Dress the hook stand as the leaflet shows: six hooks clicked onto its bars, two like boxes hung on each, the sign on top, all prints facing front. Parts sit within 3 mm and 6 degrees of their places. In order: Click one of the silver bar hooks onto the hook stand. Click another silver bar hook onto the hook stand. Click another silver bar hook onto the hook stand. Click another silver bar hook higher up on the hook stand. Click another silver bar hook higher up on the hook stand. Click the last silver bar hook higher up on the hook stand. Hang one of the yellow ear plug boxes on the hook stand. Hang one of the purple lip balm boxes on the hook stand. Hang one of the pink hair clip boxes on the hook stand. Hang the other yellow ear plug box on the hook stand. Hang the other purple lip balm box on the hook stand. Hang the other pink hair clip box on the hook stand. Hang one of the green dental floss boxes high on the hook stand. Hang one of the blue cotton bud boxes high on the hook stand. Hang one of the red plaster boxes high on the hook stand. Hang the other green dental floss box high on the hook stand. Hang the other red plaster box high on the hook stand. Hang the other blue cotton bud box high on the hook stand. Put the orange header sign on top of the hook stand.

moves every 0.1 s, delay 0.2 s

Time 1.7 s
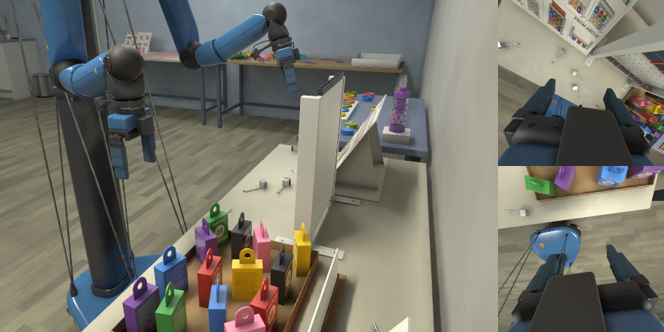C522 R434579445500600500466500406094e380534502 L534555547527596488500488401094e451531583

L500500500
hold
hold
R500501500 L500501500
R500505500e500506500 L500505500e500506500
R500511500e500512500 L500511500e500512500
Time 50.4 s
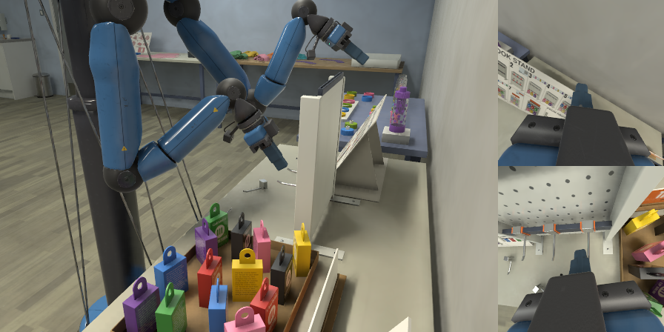C522 R516593477557582500481514403000e417583451 L586530535580558483492482402000e502566552

R471519519510491500500
R480513513508494500500
R487508508505496500500
R494504504
hold
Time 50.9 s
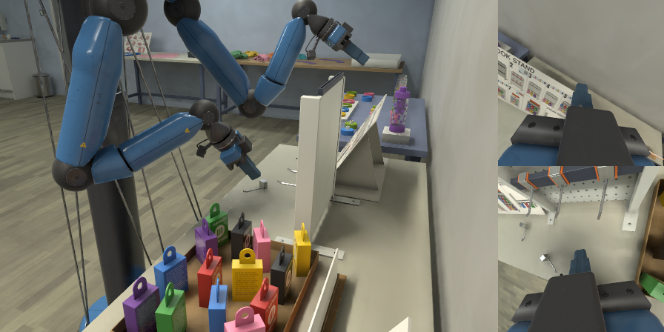C522 R503602486556580522495529405000e400578443 L587530535580558483492482402000e502566552

hold
hold
hold
R500497500 L500497500
R500492500e500492501 L500492500e500492500
R500486500e499484501 L500486500e499485500
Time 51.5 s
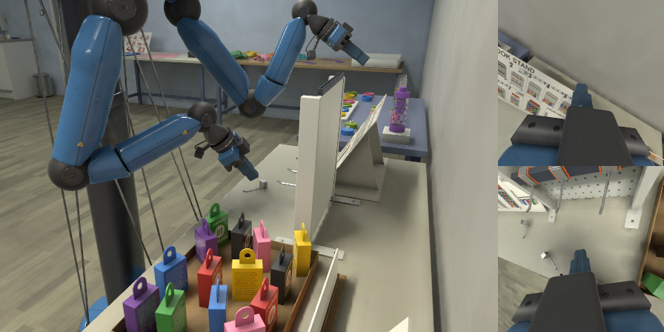C522 R502603487556580523496530405000e399577442 L587530535580558483492482402000e502566552

R500482500e499480501 L499481500e499481500
R499477500e500480501 L499477500e502479500
R499474500e501480501 L500473500e504476499
R500477500e501480501 L500476500e502478500
R501480500e500480501 L500480500e500480500
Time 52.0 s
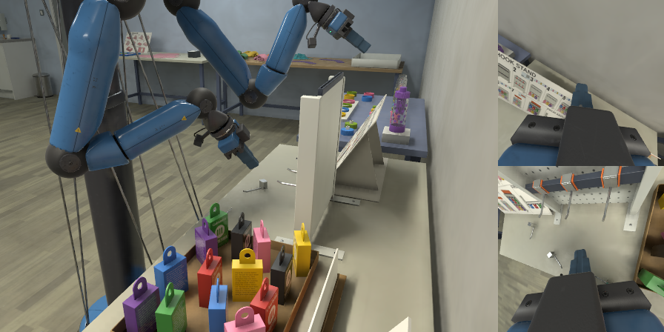C522 R502592487556580523496530405000e399569442 L587520535580558483492482402000e503557552

R500480500e500480501 L500481500e499481500
R500479500e500480501 L500480500e500480500
R500480500e499480500 L500481500e499481500
R500480500e499480500 L500480500e499480500
R499480500e499479500 L499479500e500480500
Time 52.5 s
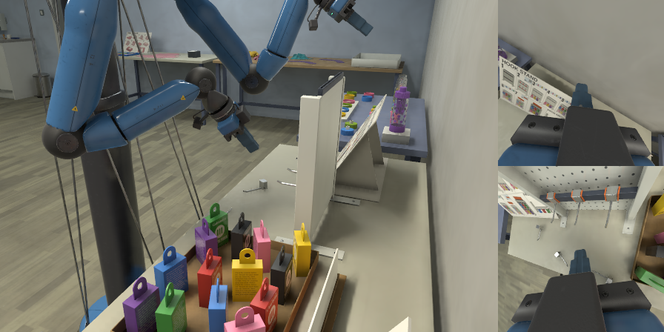C522 R502581487556580523496530405000e399558443 L587508535580558483492482402000e503546552

R500480500e500480500 L499479500e500480500
R500480500e500480501 L500480500e500480500
R500480500e500480501 L500480500e499480500
R500480500e499479500 L500480500e499480500
R500479500e500479500 L500479500e500480500
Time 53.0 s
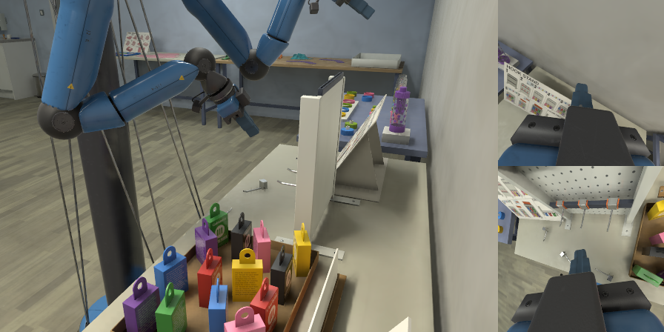C522 R502570487556580523496530405000e399547443 L587497535580558483492482402000e503534552

R499480500e499479500 L500480500e500480500
R500481500e499480500 L500481500e499481500
R500483500e499480500 L500483500e497482501
R500488500e498481500 L500488500e495486501
R499494500e498489500 L499494500e497492501
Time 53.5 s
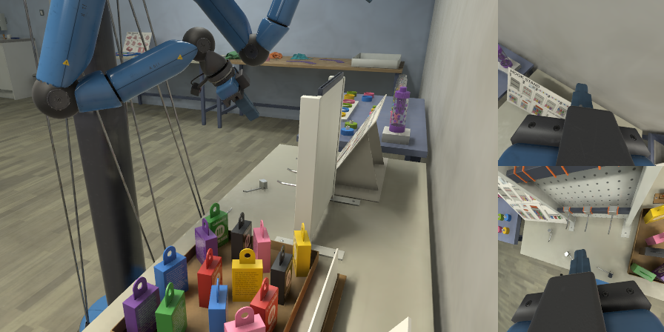C522 R502558487556580523496530405000e399533443 L587485535580558483492482402000e503521552

hold
R500499501501500500500 L500499500
hold
R501499500500500500500
L500499500500500500540
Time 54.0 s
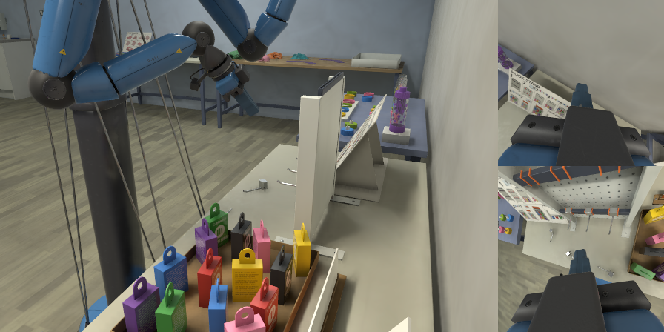C522 R502557487556580524496531405000e398531442 L587484535580558483492482402000e502519552

L498505501501501500540
L496514503501503501540
L494526506502505502540
L492539508503507502534
L490547509504508503500
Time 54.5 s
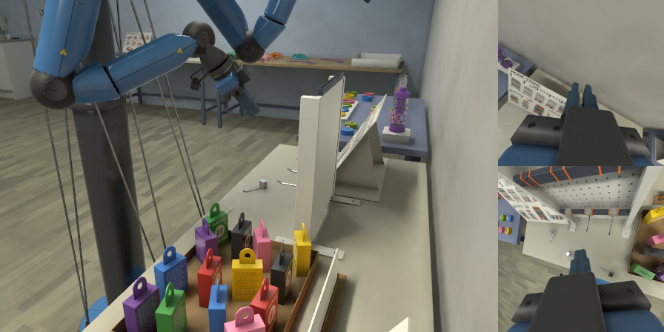C522 R502556487556580524496531405000e399531443 L586488536578559481489483402019e500521553

L489548511504508503500
L488548510503507503500
L488549510502507503500
L488549510503507503500
L488549510503507504500
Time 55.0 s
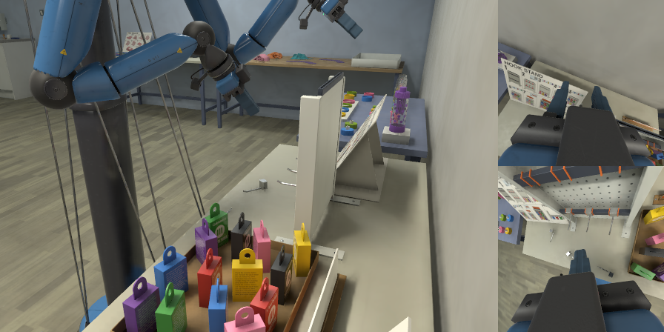C522 R502556487556580523496531405000e399531443 L580514541572565475476489404045e483531560

L488549510502507504500
L488548511502506503500
L488548511503506503500
L488548510503506503500
L488548511503506502500
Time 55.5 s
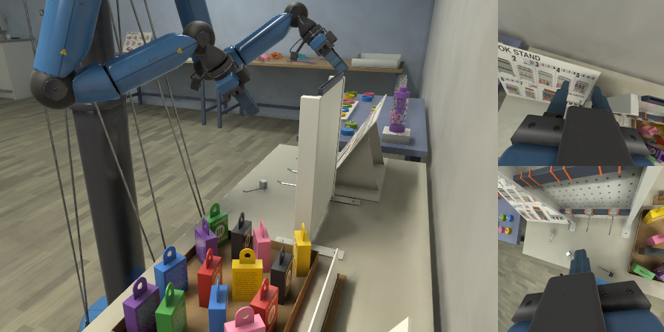C522 R502556487556580523496531405000e399531443 L574541547564570469464491407045e466536563

L487548511503505502500
L487548511503505503500
L488548511503505503500
L488548512503505502500
L488548512503505502500
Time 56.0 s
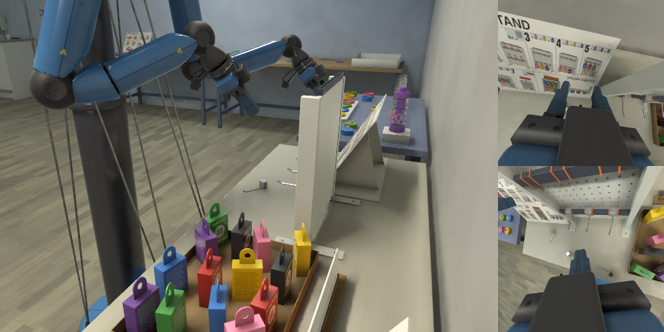C522 R502556487556580523496531405000e399531443 L566571553556576466454495411045e455538564

L487548512503505502500
L487548512503505502500
L488547511504504502500
L489546511504504502500
L490542510503504502500
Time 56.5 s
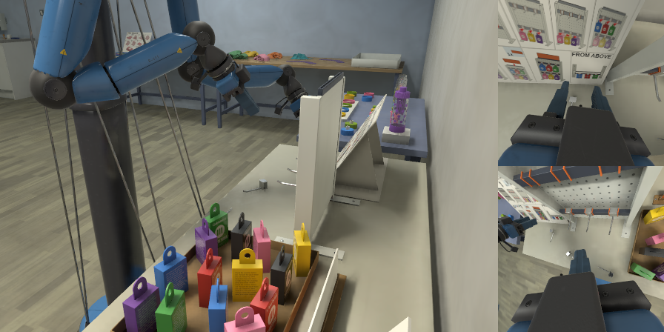C522 R502556487556580523496531405000e399531443 L560596559551579465446497416045e453538564

L492535508502503501500
L495525505502501501500
L497516503
L499508501501500500500
hold
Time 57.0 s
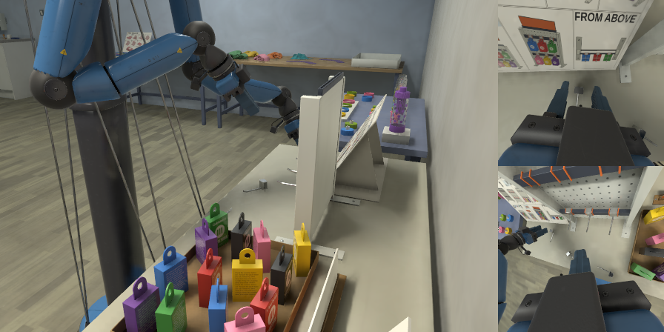C522 R502556487556580523496531405000e399531443 L556615563547582466442500419045e456538565

hold
hold
L499500500
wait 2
L500501500
L500509500500498500500
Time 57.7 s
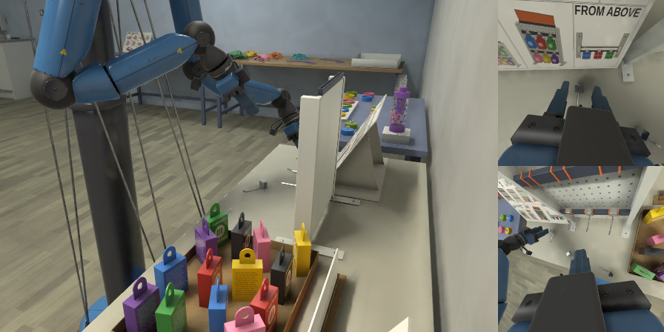C522 R502556487556580523496531405000e399531443 L556616564547582467442500419045e457538565

L500518499500496500500
L499525499500496500500
L500526499500497500500
L500520500
L499513500
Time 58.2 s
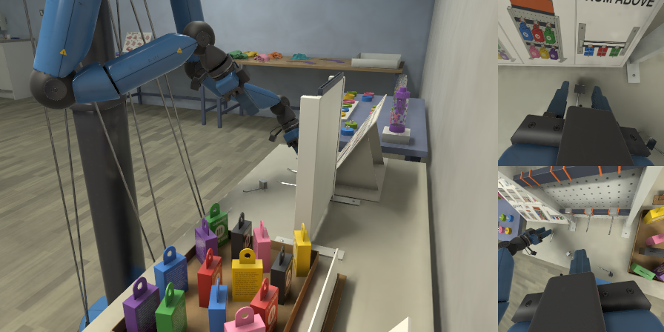C522 R502556487556580523496531405000e399531443 L556623563548582469446500416045e459537566

L499506501
hold
hold
L500500499500500500464
hold
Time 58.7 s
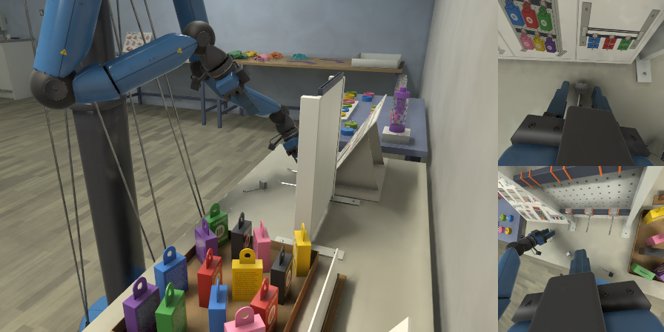C522 R502556487556580523496531405000e399531443 L556630563549582469447500415045e463537567

hold
hold
hold
hold
hold
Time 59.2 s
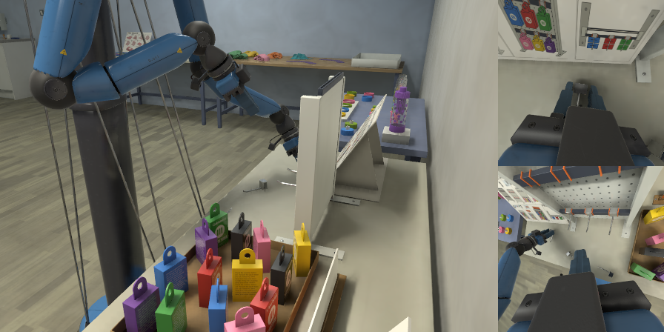C522 R502556487556580523496531405000e399531443 L556630563549582469447500415024e463537567

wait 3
L500490500
L499479498
L497468490500501500500
L495459481500502500500
L494454476500502500500
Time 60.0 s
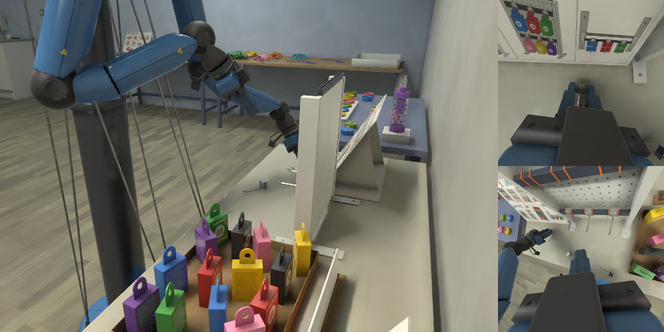C522 R502556487556580523496531405000e399531443 L556626563549582470447500415023e460537566

L493455475500502501500
L492456474
L492456473500501501500
L492456473501500501500
L492456473
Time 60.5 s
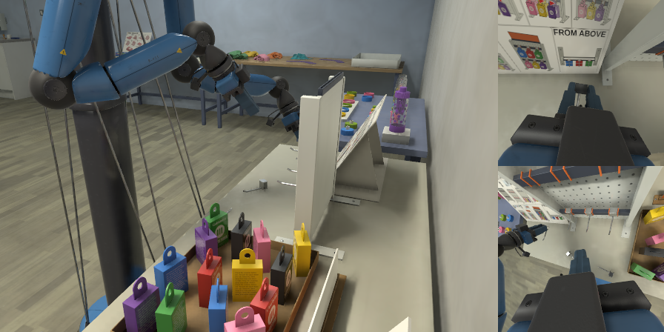C522 R502556487556580523496531405000e399531443 L551599549547583469444500417023e444538563

L492456473500499501500
L492456473500498501500
L493456473500498500500
L493456474500498500500
L494456474500497500500
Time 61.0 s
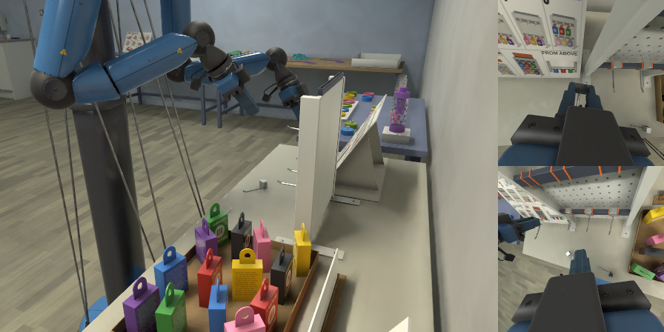C522 R502556487556580523496531405000e399531443 L547578536546584471446501416023e441538564

L494456473500496499500
L494456472499495499500
L495456473498495499500
L498462474498495499500
L503470476498495499500
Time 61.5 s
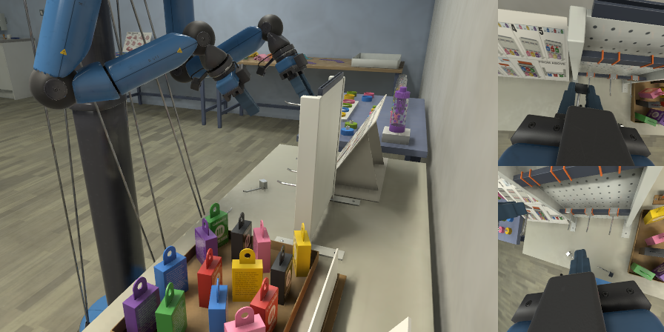C522 R502556487556580523496531405000e399531443 L543551521550583475454501411023e449538563

L511484481499496499500
L516496485
L515503490499499500500
L511504495
L505502498
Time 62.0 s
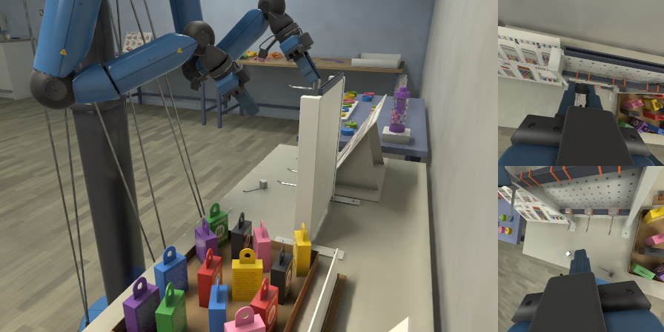C522 R502556487556580523496531405000e399531443 L546541510552582477460500409023e458537557

hold
hold
hold
L500500500
hold
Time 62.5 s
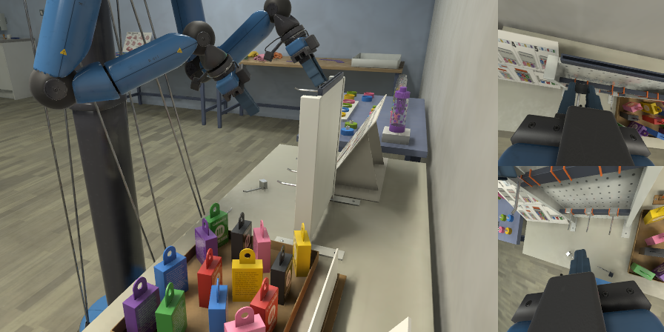C522 R502556487556580523496531405000e399531443 L549542509553582477460500408023e460537556

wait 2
L501500500
L503500499
L504500498
L505501497
L505502497
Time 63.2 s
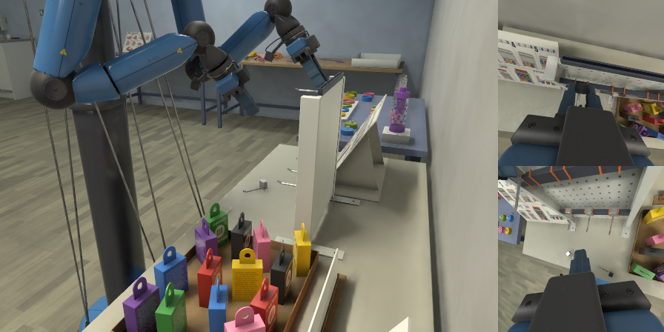C522 R502556487556580523496531405000e399531443 L550542509553582477460500408023e461537556

L505502498
L504501499
L502501499
L500502499
L499501498
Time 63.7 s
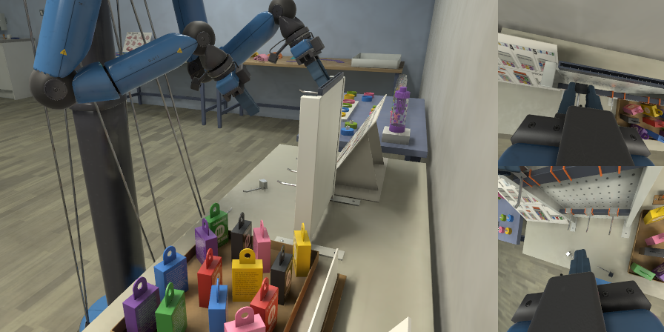C522 R502556487556580523496531405000e399531443 L553543507553582477460500408023e462537555

L499501498
L500502499
L500503500
L500503501
L500504501
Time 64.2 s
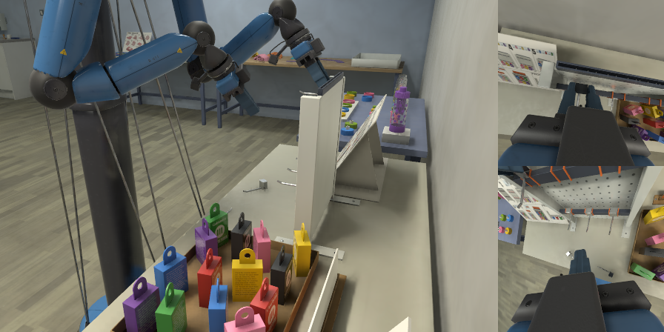C522 R502556487556580523496531405000e399531443 L552544507553582477460500408023e462537555

L500505500
L500505500
hold
hold
hold
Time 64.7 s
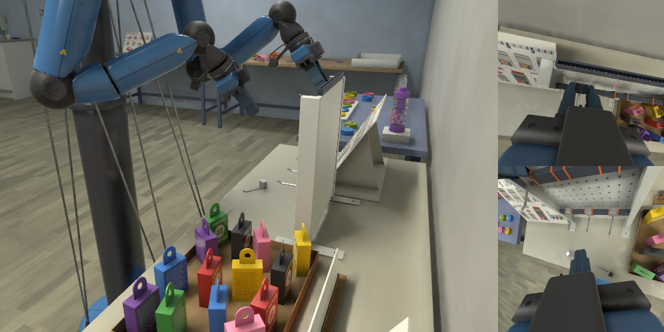C522 R502556487556580523496531405000e399531443 L552547507553582477460500408023e461537556

L500501500500500500510
L500501500500500500508
L502499499
L504496498501500500492
L508495497
L508498497
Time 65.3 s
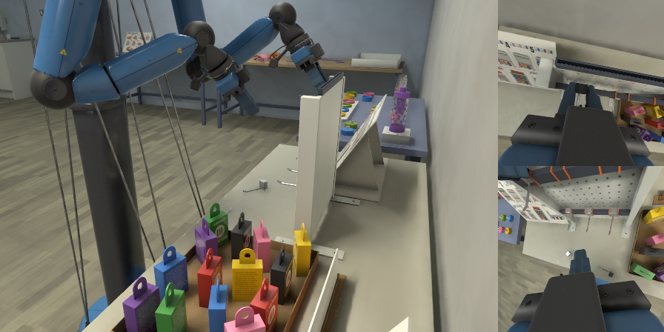C522 R502556487556580523496531405000e399531443 L553547507552582477460500408028e462537555

L505499498
hold
hold
L499500500499500500485
L500500500
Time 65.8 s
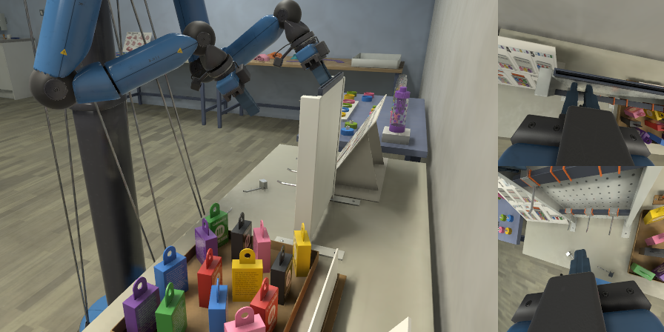C522 R502556487556580523496531405000e399531443 L555546506552582478460500408015e464536554

hold
hold
hold
L500503500
L499506500
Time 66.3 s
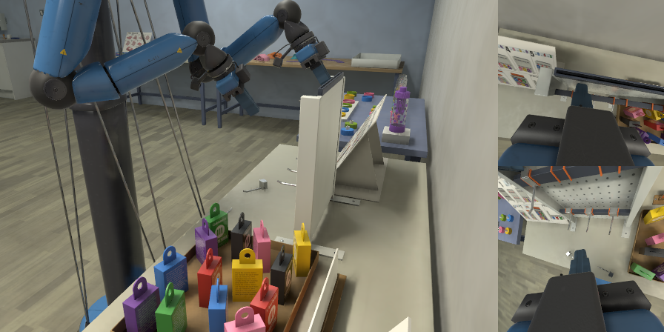C522 R502556487556580523496531405000e399531443 L555546506552582477460500408000e464536554

L499507500
L499508500
L500512501
L500516501501500501500
L499516500
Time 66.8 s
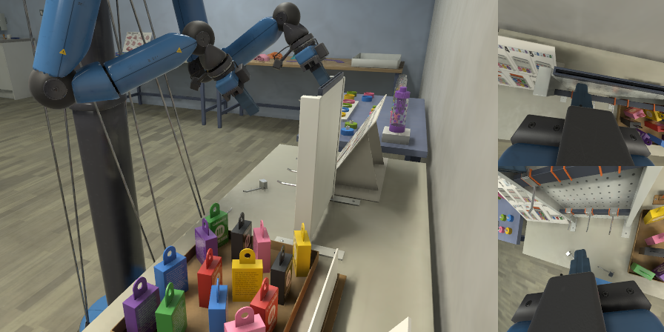C522 R502556487556580523496531405000e399531443 L555547506554581476460500408000e463536555

hold
hold
hold
L497502501
L494489503
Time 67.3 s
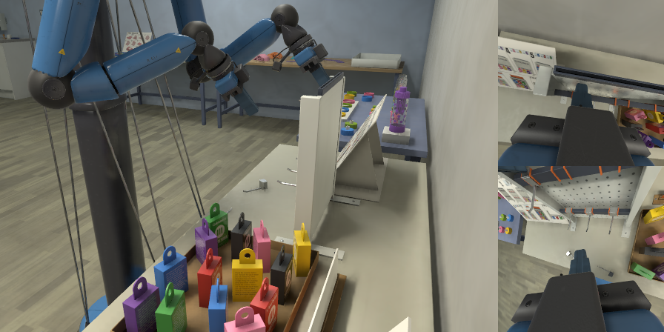C522 R502556487556580523496531405000e399531443 L556547506555580476460500408000e462537555

L489476507498500499500
L483467511495500493500
L484466513492500487500
L488466514489499483500
L492471513489499484500
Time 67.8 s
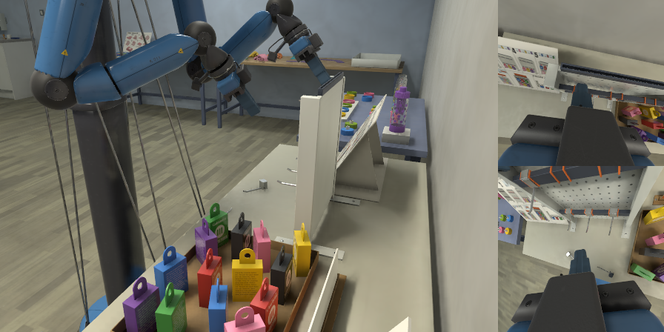C522 R503556486556580524496531405000e399531443 L550537509559576473460498408000e456538559

L496477510492499487500
L499485506494499491500
L499491504496499495500
L499495502
R499500500 L499498500500500499500
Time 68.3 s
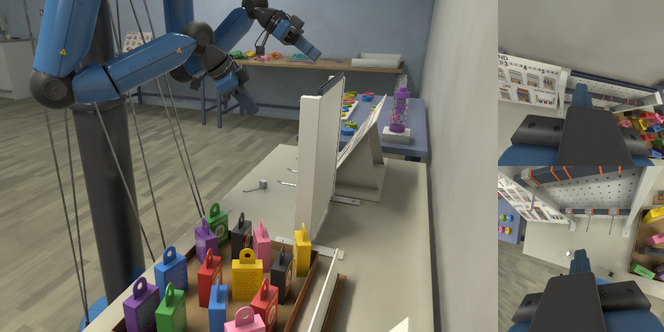C522 R502556487556580523496531405000e399531443 L547524515575555464461493408000e444538565

hold
hold
hold
hold
hold
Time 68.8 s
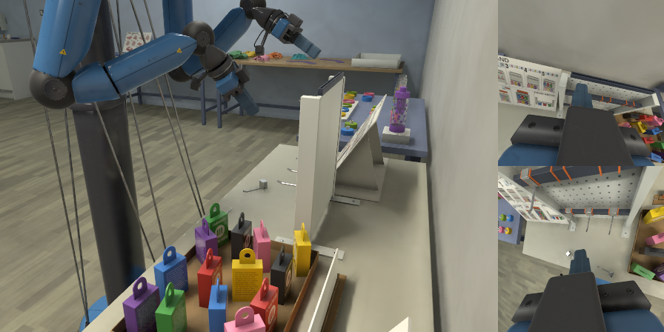C522 R502556487556580523496531405000e399531442 L546523515576554463461493408000e444538565

hold
hold
B497501505
B490504518
B480508535
L497498503 B472510550
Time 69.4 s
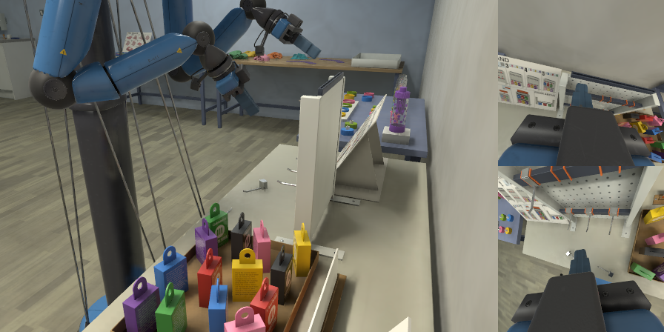C522 R502557488555580524497531405000e399531443 L546523517576554465462493408000e441538567

B467512558
B466512559
B470511551
B478508539
B489504521
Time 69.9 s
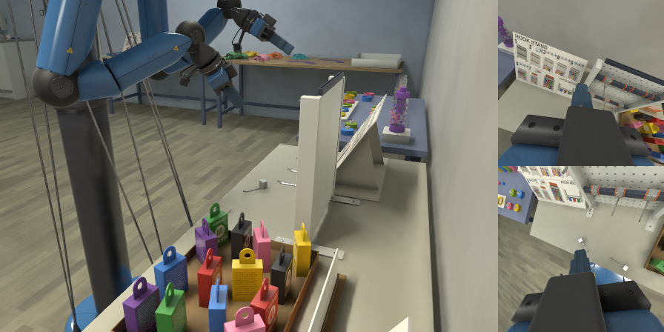C522 R489556513550580534516530406000e397531448 L526523550582554480481493402000e413538578

hold
hold
hold
hold
hold
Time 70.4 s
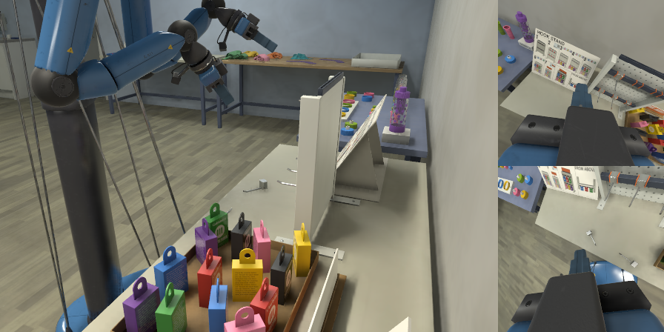C522 R486557518548580537521531407000e397531448 L522523557583554485486493401000e409538579

hold
hold
hold
hold
R502502500500500500540
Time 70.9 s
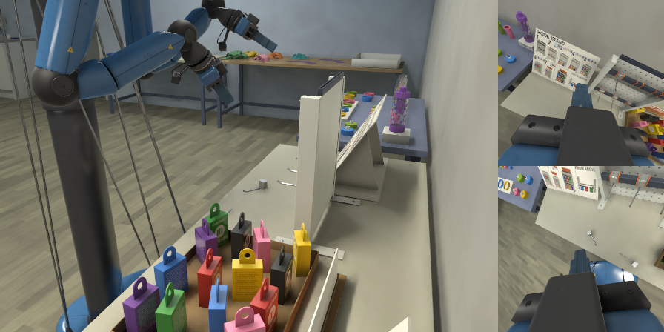C522 R485556518548580537521531407000e397531448 L520523557583554484486493401000e408538579

R503507503499499499540
R506515507498498499540
R512527511496497498540
R517537514495496497540
R520542515495495497527
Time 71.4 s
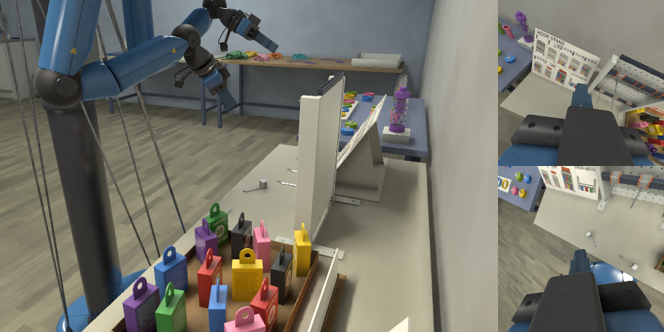C522 R488562520548580536523528407012e400532450 L521523557583554484486493401000e409538579

R521543515494494497500
R520543516494494497500
R519542516494494496500
R518542516494494496500
R518543515494494497500
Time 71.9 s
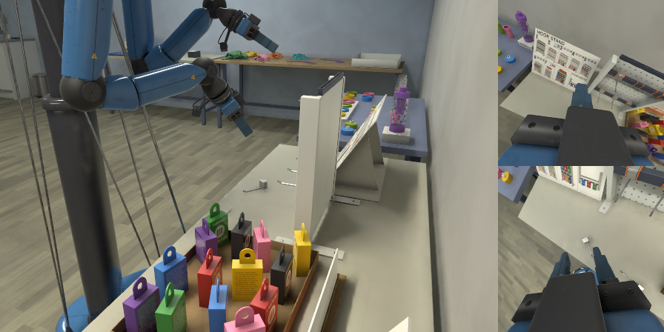C522 R498583528549581533533518407046e408535456 L521523557583554485486493401000e409538579

R518543514494493497500
R517542513494494497500
R514536511495495498500
R509529508496496499500
R505520505497497499500
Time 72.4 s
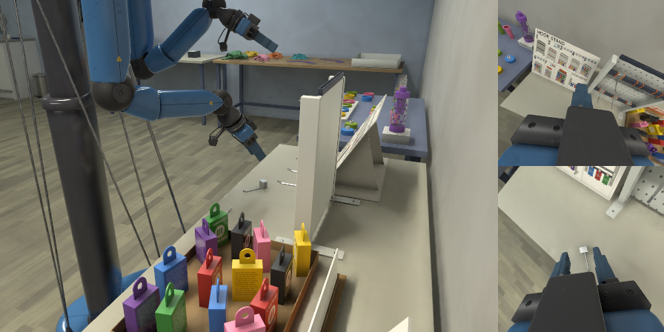C522 R509609536550581529545504411046e423538469 L521523557583554485486493401000e409538579

R502512502
R501505500
hold
hold
hold
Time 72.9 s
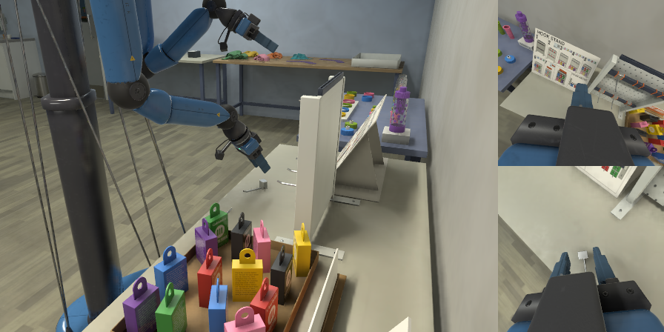C522 R511617538550582528548500413046e427538472 L521523557583554484486493401000e409538579

hold
R500509501
R501519501500499500500
R501525501
R500526500
R500520500
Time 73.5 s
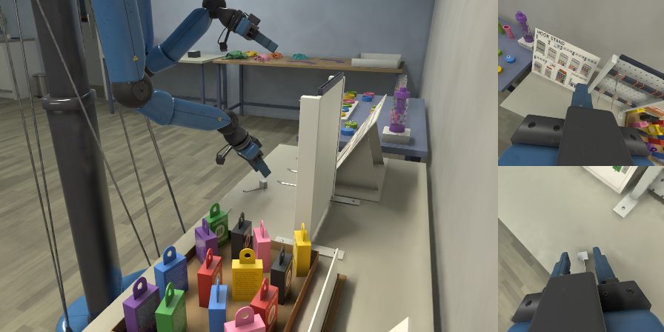C522 R511622538550582528549500413046e428538474 L521523557583554484486493401000e409538579

R500513500
hold
hold
hold
R500500500500500500464
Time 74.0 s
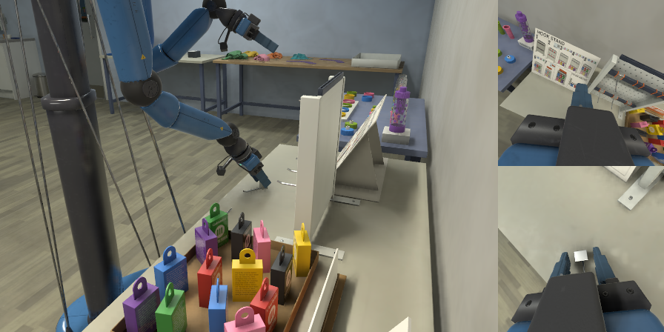C522 R511630538550582528549500413046e433537477 L521523557583554484486493401000e409538579

hold
R500500500
hold
hold
hold
hold
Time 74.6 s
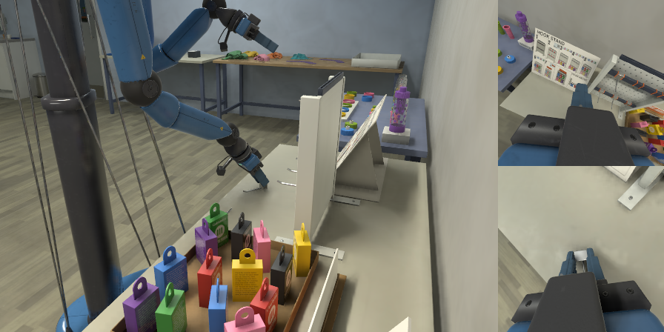C522 R511630538550582528549500413024e433537478 L521523557583554484486493401000e409538579

hold
R500491500
R501480498500501500500
R504468492499504500500
R508459485499508500500
R510455480499510501500
R511455478499511501500
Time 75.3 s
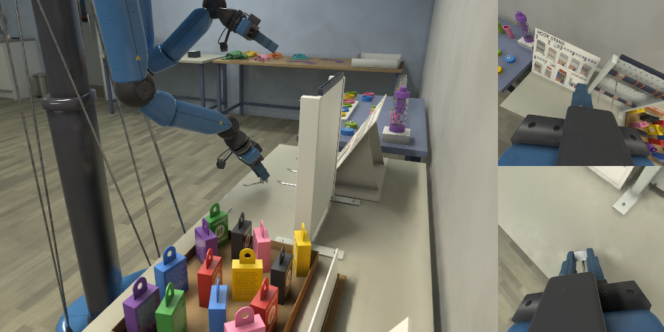C522 R513620536551582526546500411024e427538472 L521523557583554484486493401000e409538579

R512455477499513501500
R512456477499514500500
R512456476498514500500
R512456475498514500500
R512455475499514500500
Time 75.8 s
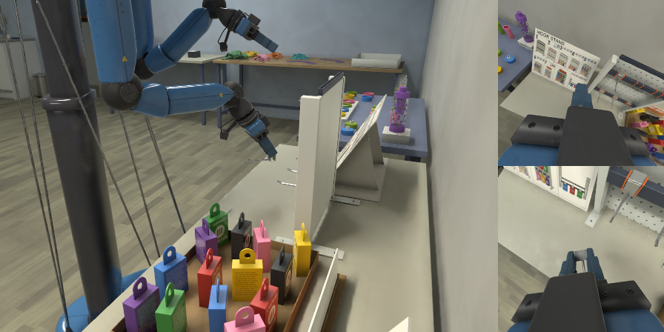C522 R518595524554583513524499403024e423538469 L521523557583554484486493401000e409538579

R511455475499514500500
R511455475499514500500
R511455475499515499500
R511455475500515499500
R511455475500515499500
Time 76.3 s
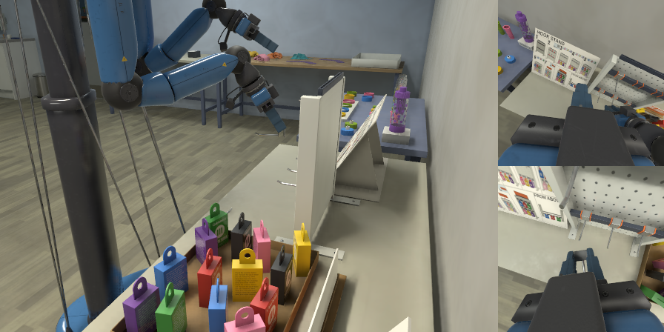C522 R523573511555584499501498400024e425538470 L521523557583554484486493401000e409538579

R512456475500516499500
R513457475500516499500
R514462475500514499500
R515470477500513498500
R518484482500509499500
